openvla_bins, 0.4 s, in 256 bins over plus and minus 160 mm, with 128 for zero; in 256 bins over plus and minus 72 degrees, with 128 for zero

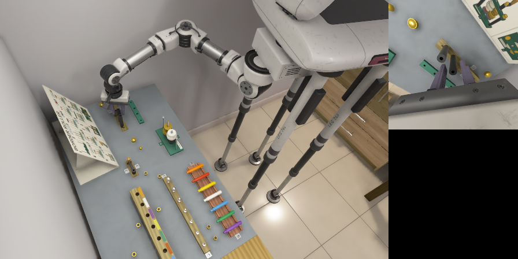R -346 -81 1240, -9 59 80, -100 -5 -8, 33. Base. Camera 1056, 10 -58 -81

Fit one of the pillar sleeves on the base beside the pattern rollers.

128 129 129 128 128 128 0 128 128 128
